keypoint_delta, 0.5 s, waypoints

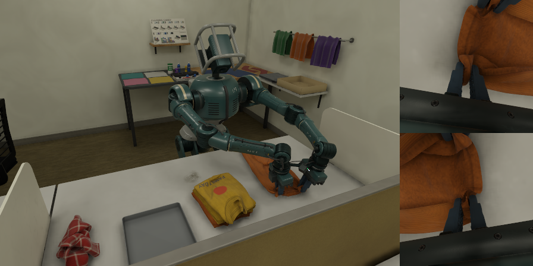R 336 689 801, 13 98 14, 24 11 -96, 13. L 439 689 817, -21 97 10, -26 -15 95, 12. Base. Camera 706, 0 46 89, 100 0 0

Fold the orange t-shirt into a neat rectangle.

R500504502499500500495500514 L500504502499500499495499512 B500500500
